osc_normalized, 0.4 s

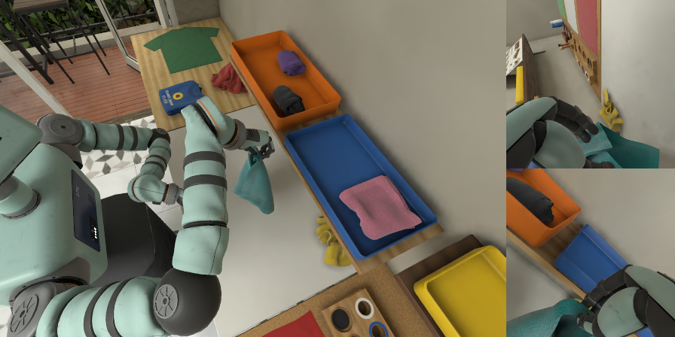R 553 -54 1194, 7 0 -100, 99 -15 7, 0, tips 13 36 103, 17 49 105, 3 49 104. L 404 -23 974, 79 24 -56, -29 96 0, 35, tips 13 -16 104, 18 -63 105, 3 -64 105. Base. Camera 405 -358 1696, 21 46 -86, 92 -39 1

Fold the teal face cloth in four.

[0.025, -0.018, -0.008, 0.324, -0.110, 0.219, 1.00, 0.000, 0.000, 0.000, 0.000, 0.000, 0.000, 0.000, 0.000, 0.000, 0.021, -0.058, 0.014, 0.023, -0.046, -0.088, 0.14, 0.000, 0.000, 0.000, 0.000, 0.000, 0.000, 0.000, 0.000, 0.000, 0.000, 0.000, 0.000]
